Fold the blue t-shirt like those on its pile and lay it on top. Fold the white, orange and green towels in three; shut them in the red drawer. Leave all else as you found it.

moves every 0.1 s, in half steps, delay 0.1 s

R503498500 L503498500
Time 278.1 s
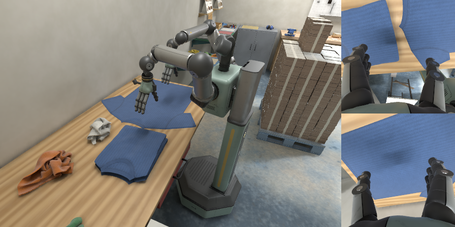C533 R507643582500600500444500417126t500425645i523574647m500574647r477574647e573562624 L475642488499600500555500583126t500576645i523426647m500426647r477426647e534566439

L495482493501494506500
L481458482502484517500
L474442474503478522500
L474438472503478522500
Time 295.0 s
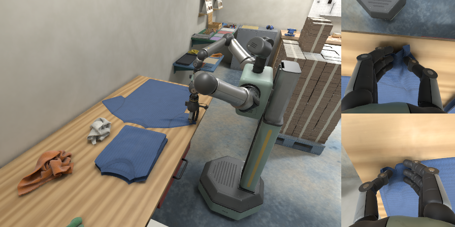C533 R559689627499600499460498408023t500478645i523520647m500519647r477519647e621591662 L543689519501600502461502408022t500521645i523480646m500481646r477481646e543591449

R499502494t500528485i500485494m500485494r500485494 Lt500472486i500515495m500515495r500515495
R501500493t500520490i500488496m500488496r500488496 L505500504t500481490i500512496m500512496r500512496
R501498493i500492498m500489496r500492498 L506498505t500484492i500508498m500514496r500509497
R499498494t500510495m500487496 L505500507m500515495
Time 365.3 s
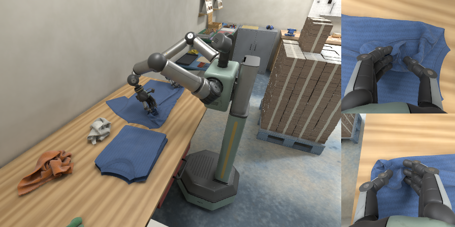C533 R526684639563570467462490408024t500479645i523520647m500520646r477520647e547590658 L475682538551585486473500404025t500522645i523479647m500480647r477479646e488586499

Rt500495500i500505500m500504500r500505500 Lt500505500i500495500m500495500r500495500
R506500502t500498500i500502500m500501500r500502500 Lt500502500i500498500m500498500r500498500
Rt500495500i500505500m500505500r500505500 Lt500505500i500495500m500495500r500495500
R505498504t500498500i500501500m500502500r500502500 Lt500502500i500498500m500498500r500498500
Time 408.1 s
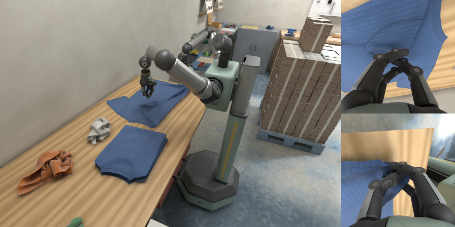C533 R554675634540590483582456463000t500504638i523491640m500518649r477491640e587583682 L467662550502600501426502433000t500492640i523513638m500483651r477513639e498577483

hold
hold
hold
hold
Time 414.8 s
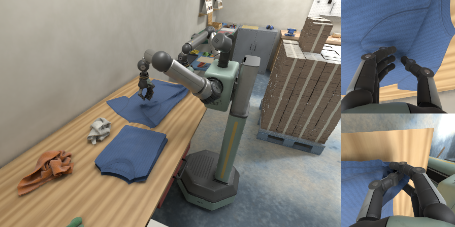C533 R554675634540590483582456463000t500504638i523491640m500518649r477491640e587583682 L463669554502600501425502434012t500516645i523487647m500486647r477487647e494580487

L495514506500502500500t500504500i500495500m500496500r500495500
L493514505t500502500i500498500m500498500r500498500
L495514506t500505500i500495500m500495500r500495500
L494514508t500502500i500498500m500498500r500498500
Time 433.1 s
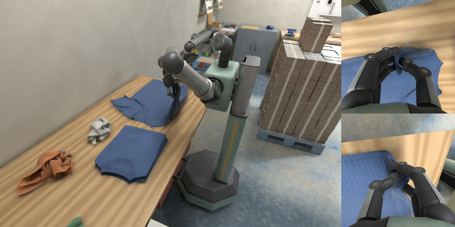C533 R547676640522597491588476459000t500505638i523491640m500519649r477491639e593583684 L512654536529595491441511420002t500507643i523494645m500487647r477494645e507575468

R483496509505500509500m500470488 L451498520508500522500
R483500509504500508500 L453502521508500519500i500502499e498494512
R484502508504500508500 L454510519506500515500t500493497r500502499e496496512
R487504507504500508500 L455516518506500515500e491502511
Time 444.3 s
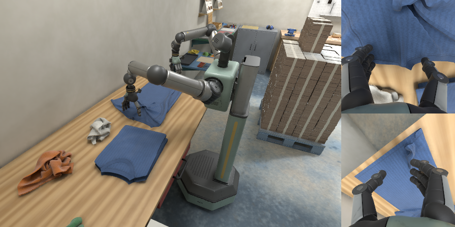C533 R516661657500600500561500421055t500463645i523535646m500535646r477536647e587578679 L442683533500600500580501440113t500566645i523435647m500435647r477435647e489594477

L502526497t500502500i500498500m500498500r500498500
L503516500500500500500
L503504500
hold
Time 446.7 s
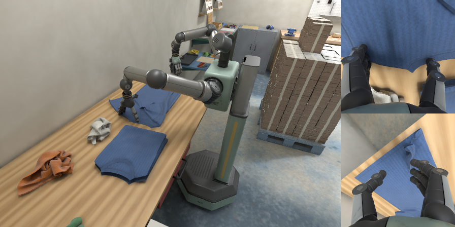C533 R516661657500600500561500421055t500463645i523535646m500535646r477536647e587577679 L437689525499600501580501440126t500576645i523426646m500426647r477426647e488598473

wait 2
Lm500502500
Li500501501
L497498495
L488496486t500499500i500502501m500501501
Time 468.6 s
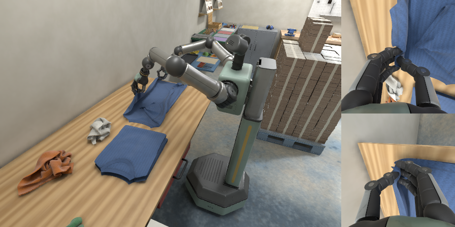C533 R482681674447582522577558471001t500493642i523505644m500511647r477505645e590601676 L449657554462591516583541462000t500505643i523499645m500488648r477499644e511583479

R509498495508500519500 L541516484504500511500
R509500495508500519500 L541516484504500511500e507504465
R511502493508500519500 L541520484505500509500e507506469
R509502495508500519500 L537524486505500509500
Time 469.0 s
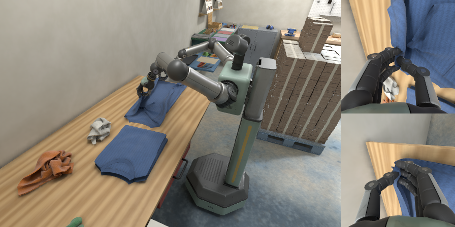C533 R484682673436572527568569475001t500493642i523505644m500511647r477505645e596604680 L458661551455587519579549463000t500505643i523499645m500488648r477499644e513584470

R509504495508498519500 L534528486504500508500e494526475
R508504496508498519500e522532517 L532532489504500508500e488534480
R508504496506500518500e522540517 L529534490504500508500e488530486
R507504495506500518500e519536515 L527534491502500507500
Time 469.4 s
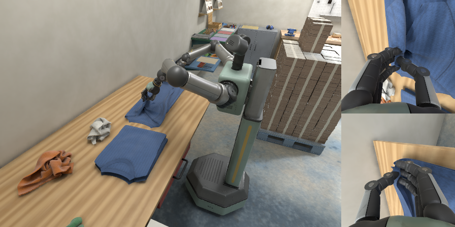C533 R485682672426561530557580480001t500493642i523505644m500511647r477505645e602609683 L465668548449583521575555465000t500505643i523499645m500488648r477499644e513589463

R507504495506500518500 L527536491502500507500
R508504496508500516500 L525538492504500508500
R508504496506500515500e518530509 L519536492504500508500
R505500497503500510500 L512520494
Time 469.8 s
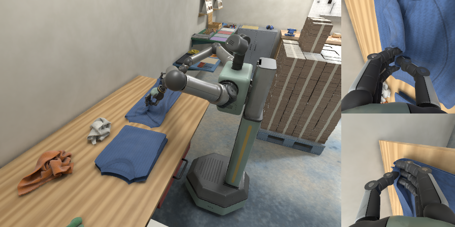C533 R487683672420550533547587484001t500493642i523505644m500511647r477505645e606616686 L470676547444579523572561466000t500505643i523499645m500488648r477499644e511593461

hold
hold
L501500498
hold
hold
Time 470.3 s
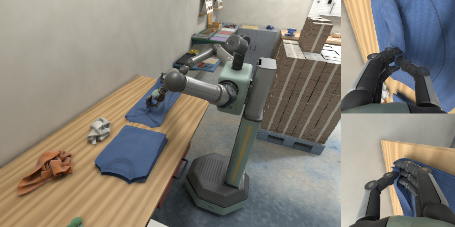C533 R487683672418547534544588484001t500493642i523505644m500511647r477505645e608618687 L471678546443579523571561467000t500505643i523499645m500488648r477499644e510595461

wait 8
R503498500
R508498496 L504500498
R515498494 L507504498
R516498492 L507506498
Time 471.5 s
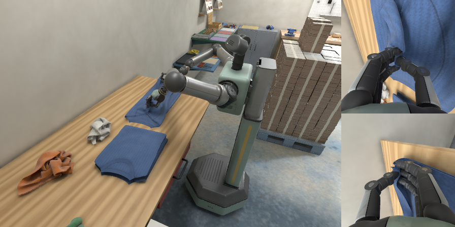C533 R488684672418547534544588484001t500493642i523505644m500511647r477505645e608618687 L471678546443579523571561466000t500505643i523499645m500488648r477499644e510595461

R516500492 L507506498
R516500492 L507506498
R516500492 L505506497
R512498494 L504504498
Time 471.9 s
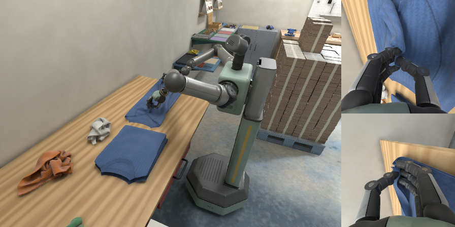C533 R491684670418547533544588484001t500493642i523505644m500511647r477505645e611619688 L472680546443579523571561466000t500505643i523499645m500488648r477499644e510596461

hold
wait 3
Rt500502500i500501501m500495498r500501500 Lt500498498i500498500m500508496r500497501
Rt500497502i500504502m500497499r500504501 L501498498t500504501i500493501m500504498r500493502
Rt500495502i500505502m500499499r500505501 Lt500507501i500491501m500502498r500491502
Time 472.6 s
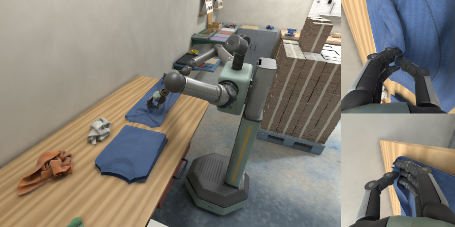C533 R492684670418547534544588484001t500493643i523505645m500511647r477505645e612619688 L472681546443579523571561466000t500505643i523498645m500488648r477498644e510596461

Rt500495502r500504501 Lt500507502i500493502r500493502
Rt500496502i500503501 Lt500506502i500496501
R500498500t500495501i500504501m500501500r500503501 Lt500504501i500497501m500498500r500497501
R500496500t500495500r500503500 L501498498t500503500i500497500m500497500r500497500
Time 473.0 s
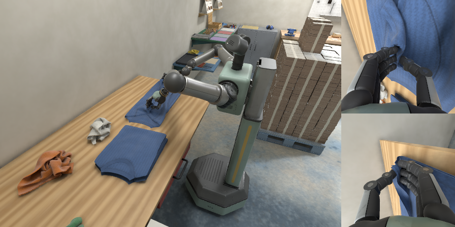C533 R492684670418547533544588484005t500488645i523509646m500511646r477510646e612619688 L472681546443579523571561466004t500512645i523490646m500490646r477490646e510596461

R500494500t500497500i500503500r500503500 L500496500
R498494499t500497500i500504500m500503500r500504500 Lt500504500i500496500m500496500r500496500
R500494500t500499500i500502500r500503500 L500496500t500502500i500498500m500498500r500498500
R500494500t500496500i500505500m500505500r500505500 L497496500t500505500i500495500m500495500r500495500
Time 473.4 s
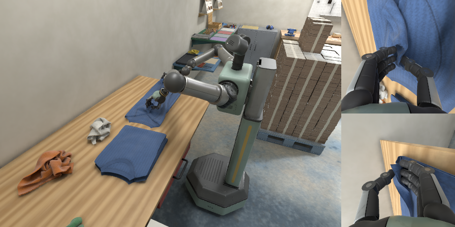C533 R492683670418547533544588484011t500484645i523513647m500513647r477513646e612619688 L472680546443579523571561466010t500515645i523487647m500487646r477487646e510596461

R500494500t500499500i500502500m500502500r500502500 Lt500502500i500498500m500498500r500498500
R498494499t500496499i500505499m500505500r500504500 L500498500t500505500i500495500m500495500r500495500
R498492499t500499500i500502500m500502500r500501500 L500496500t500502500i500498500m500498500r500498500
Rt500495500i500504500m500505500r500505500 L500496500t500505500i500495500m500495500r500495500
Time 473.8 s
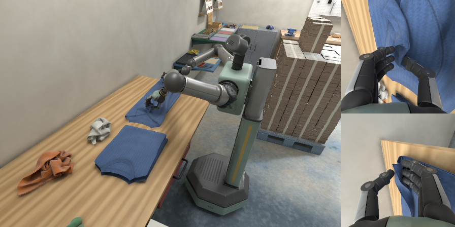C533 R491682670418547533544588484017t500482645i523517647m500516647r477517646e611619688 L471680546443579523571561466017t500518645i523484647m500484647r477484647e510596461

R500494500t500498500i500502500m500502500r500502500 L500496500t500502500i500498500m500498500r500498500
R500494500t500495500i500505500m500505500r500505500 L500496500t500505500i500495500m500496500r500495500
R500494500t500498500i500502500m500501500r500501500 L500496500t500502500i500498500m500499500r500498500
R500494500t500495500i500504500m500504500r500504500 L500496500t500505500i500495500m500495500r500496500
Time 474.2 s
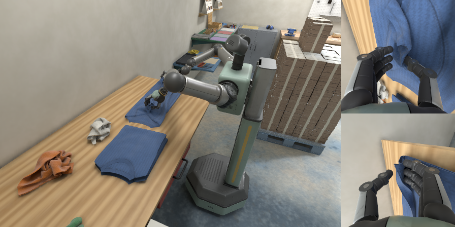C533 R491682670418547533544588484024t500478645i523520647m500520647r477520646e611618688 L471679547443579523571561466025t500522645i523480647m500480647r477480647e510596462

R498492499t500498500i500501500m500501500r500502500 L498496499t500502500i500499500m500498500r500499500
Rt500495500i500505500m500505500r500505500 L498496499t500504500i500496500m500495500r500496500
R500494500t500493500i500507500m500507500r500507500 L500498500t500506500i500494500m500493500r500493500
L500498500t500506500i500494500m500494500
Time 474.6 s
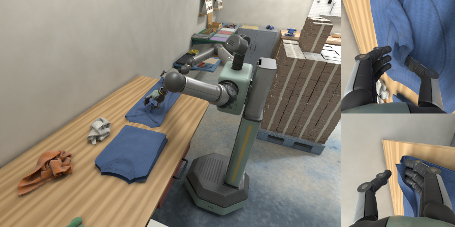C533 R490681670418547533544588484031t500475645i523523647m500524647r477524646e611618688 L470679547443579523571561466032t500525645i523476647m500476647r477477647e510596461

hold
hold
hold
hold
R505494497496498489500t500498500i500501500m500501500r500502500 L500496500496500492500t500501500i500499500m500499500r500499500
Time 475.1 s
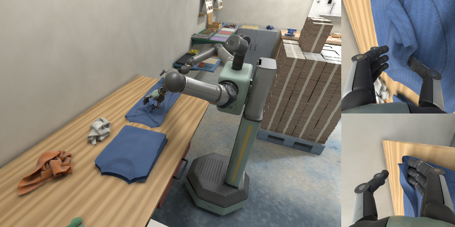C533 R490680671418547533544588484043t500469645i523530647m500530647r477530647e611618688 L470679547443579523571561466043t500531645i523471647m500470647r477470647e510596462

R511490496493498477500 L499492502492500484500
R512488497490500471500t500497500i500503500m500503500r500503500 L498492503491500480500t500502500i500498500m500498500r500498500
R510490497488502473500t500499500i500502500m500501500r500501500 L497494500492500478500m500499500r500499500e498486522
R510492497488502473500t500497500i500503500m500503500r500503500 L498494503492500478500t500503500i500497500m500498500r500498500
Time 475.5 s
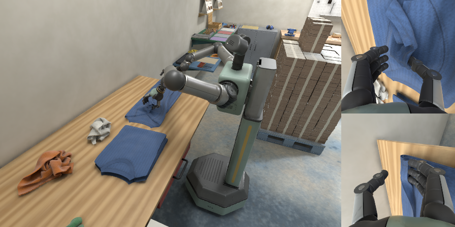C533 R492679670425560530556580480046t500467645i523531647m500531647r477531647e609614686 L470678547452585519577552464045t500532645i523470647m500470647r477469647e510594464

R508494499490502471500t500499500i500501500m500501500r500501500 L498494503492500481500t500501500i500499500m500499500r500499500
R506492499490500471500t500496500i500503500m500504500r500503500 L499496502491500480500t500503500i500498500m500497500r500498500
R504494498490500471500t500498500i500501500m500502500r500501500e463470478 L497498500491500480500t500501500m500499500
R504496498490500471500t500496500i500504500m500504500r500504500 L498498503492500478500t500503500i500497500m500497500r500497500
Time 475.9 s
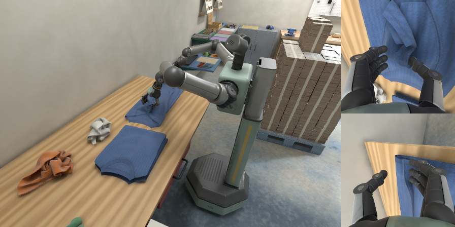C533 R493678670440576524571565474050t500465645i523533647m500533647r477533647e603608683 L469677548466593514584537461048t500534645i523468647m500468647r477468647e509592469

R503494500488500473500t500499500i500502500m500501500r500501500 L499498502492500478500t500501500i500499500m500499500r500499500
R500496500488500473500t500496500i500505500m500504500r500504500 L497498500491500480500t500503500i500497500m500497500r500497500
R500498500490500471500t500498500i500501500m500501500r500501500 L496498502491500480500t500501500i500499500m500499500r500499500
R497504500490500471500t500495500i500504500m500505500r500505500 L496500502492500478500t500503500i500497500m500497500r500497500
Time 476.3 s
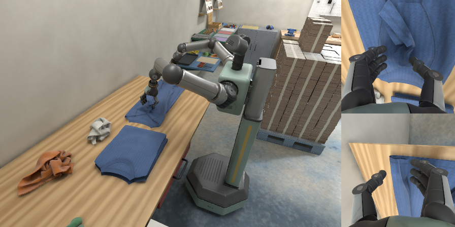C533 R494678670457589517583546469055t500463645i523536647m500536647r477536646e595603678 L469678548482598507589520459052t500535645i523466647m500466647r477466647e507591476

R494510501488502473500t500498500i500501500m500501500r500501500 L497504500492500478500t500502500i500499500m500499500r500499500
R493514502488502473500t500496500i500504500m500504500r500504500 L497506500490500477500t500503500i500497500m500497500r500497500e493496556
R495516503488500473500t500499500i500501500m500501500r500501500 L498506503489500478500t500502500i500499500m500499500r500499500
R495516503488500473500t500495500i500505500m500505500r500505500e425498440 L498506503491500480500t500503500i500497500m500497500r500497500e496498569
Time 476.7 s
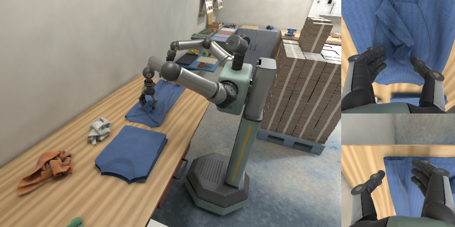C533 R493681670478597509591524465061t500460645i523539647m500539647r477539646e583601671 L468679549499600501591501458056t500538645i523464647m500464647r477464647e506591486

R496516502488500473500t500495500i500505500m500505500r500505500e421498429 L502508501492500478500t500502500i500499500m500499500r500499500
R501506498492500478500t500495500r500505500e435502438 L507506495494500482500t500502500i500497500m500497500r500497500e500498554
R508502493495500483500 L515506491493500487500i500499500m500498500r500499500e504496537
R516500492496500489500 L523502487496500492500t500502500i500498500r500498500e502498514
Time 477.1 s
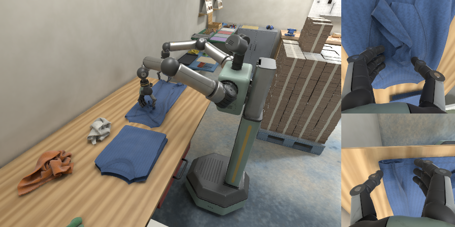C533 R492684670497600501593503465071t500455645i523543647m500543647r477543647e568601659 L468681549515599494590484458060t500540645i523462647m500462647r477462647e505590498

R520500491498500493500e490498487 L528500487498500496500
R523500490499500494500e499492494 L530500485500500497500
R522498492498500496500 L528500484500500497500i500499500m500499500r500499500
R522500492498500496500 L528502484498500496500
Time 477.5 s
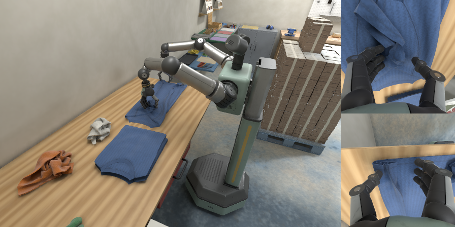C533 R496684669504600499594496465073t500454645i523544647m500544647r477545646e567599656 L474681547519598492589479459063t500541645i523461647m500461647r477461647e506589496

R520500491498500496500t500501500r500499500 L527502486
R520500491498500496500 L527500486498500499500
R520500491498500496500i500499500m500499500r500498500e499492494 L528500484500500497500
R520498491498500493500t500503500i500498500m500498500 L530500485
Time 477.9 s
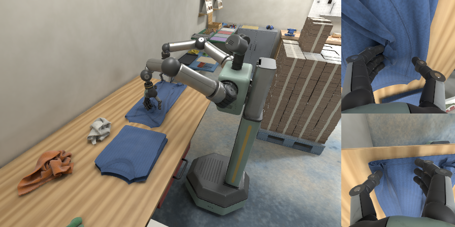C533 R500685667507600497593493465072t500454645i523544647m500544647r477544646e568599658 L479682543521597491588477459064t500541645i523460647m500460647r477460647e506589491

R519498492498500493500t500501500i500499500m500499500 L531500484
R519500492497500495500t500502500i500499500m500499500r500499500 L528500484
R521498493497500495500t500506500i500497500m500497500r500496500 L527500486
R519498492498500493500t500500499i500499500m500499500r500499500e490496487 L528498487
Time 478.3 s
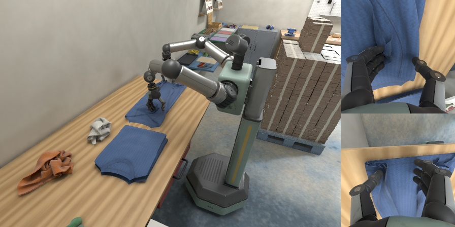C533 R504685665511599495593488465070t500455645i523543647m500543647r477543647e569597657 L485682540522597491588476459064t500541645i523460647m500460647r477460647e507589485

R519498492498500493500t500504500i500498500m500498500r500498500e491492485 L530498485
R517496491498500493500t500501500 L528500484
R516498492498500493500t500503500r500498500 L527500486
R518498494497500495500t500507500i500496500m500496500r500496500 L528498487
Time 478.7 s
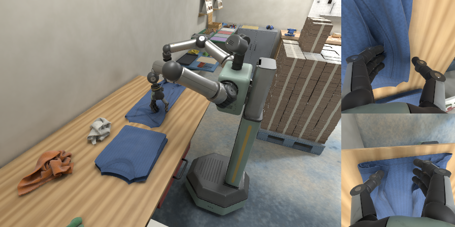C533 R508684664516598493592482465065t500458645i523541647m500541647r477541647e569595656 L491682537522597491588476459064t500541645i523460647m500460647r477460647e507589479

R518498494497500495500t500502500i500497500m500497500r500497500e496496492 L528498487e506496487
R518498494498500493500t500503500i500498500m500498500e492492484 L530498485
R516496492499500494500t500498500i500499500m500499500e491494485 L527498486
R511496493e493498492 L516500490
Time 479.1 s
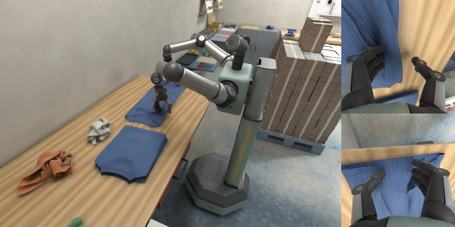C533 R511684663521597491591477466059t500462645i523539647m500539647r477538647e568594655 L497682534522597491588476459064t500541645i523460647m500460647r477460647e509589475

hold
Rt500499500
hold
R504494498 L503492500
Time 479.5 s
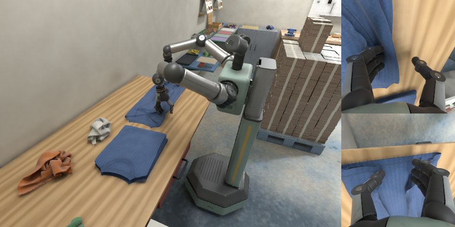C533 R512684662522597491591476466060t500461645i523538647m500538647r477538647e569593654 L499682533522597491588476459064t500541645i523460647m500460647r477460647e509589473

R506464492 L507466498e517470508
R508434486500502500500e504458470 L508440496e528452507
R513434477500508500500e510454475 L510440497502506501500e525462504
R515452468502516501500e519464489 L507456501503514502500
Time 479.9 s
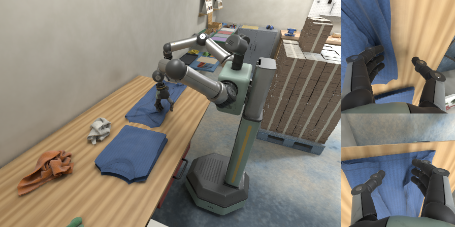C533 R512677661522597491591476465060t500461645i523538647m500538647r477538647e570588652 L499676533522597491588476459064t500541645i523460647m500460647r477460647e513583473

R513474464503524502500e525478504 L499476507505522504500
R513484462505528504500e526488516 L496486515505526504500
R515490456505530504500 L495492519506528505500
R516490448505532504500 L491492524508530506500
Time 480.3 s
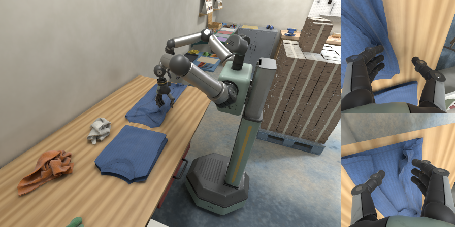C533 R515670653519598490584479450060t500461645i523538647m500538647r477538647e577582653 L499669534519598491581480445064t500541645i523460647m500460647r477460647e516579474

R515490443505532504500 L489492530508530506500
R514490437505532504500e519488508 L485494534505530507500i500501500m500501500r500501500
R517492431505532504500e516486502 L482496539505528507500
R517494427505530504500e509496505 L478496547508528506500
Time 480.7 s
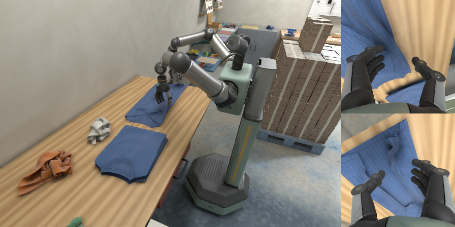C533 R518668640513599490570483431060t500461645i523538647m500538647r477538647e583580657 L496668541512599493567486427064t500541645i523460647m500460647r477460647e516577479

R516494423505530504500 L476496550508528506500
R517494418505530504500 L472496554506528505500t500499500
R517496418505530504500 L472496554506526505500
R514496419503528502500 L471498556506524505500e500498551
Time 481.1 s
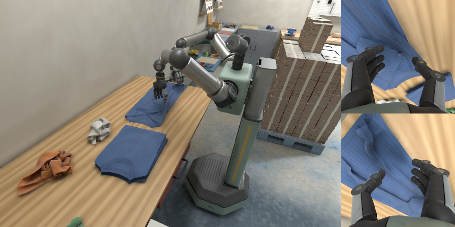C533 R521667623508599491553488416060t500461645i523538647m500538647r477538647e584580658 L490667552507600495551493414063t500541645i523461647m500461647r477461647e515576488

R515498417503526502500 L469498557506524505500
R515498417503524502500r500501500 L469498557506524505500
R514496419502524504500 L469498557506522505500m500501500
R514498419502522504500e474494469 L468498556506520505500
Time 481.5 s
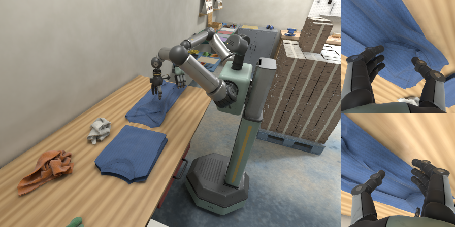C533 R524667605505600493535492407060t500461645i523538647m500538647r477538647e580580655 L483667565503600499534498406062t500541645i523461647m500461647r477461647e515576500

R514498419503522502500 L467498558506520505500
R513498426503520502500 L470498553505518504500
R509500453502512501500 L483500535503510502500
R504498485 L496498512
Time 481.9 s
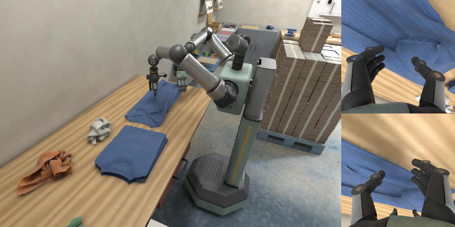C533 R526667588501600495519495402060t500461645i523538647m500538647r477539647e574579647 L476667578500600502519502402062t500541645i523461647m500461647r477461647e515578512

L503498500502500501500
R503498500
L501498498
hold
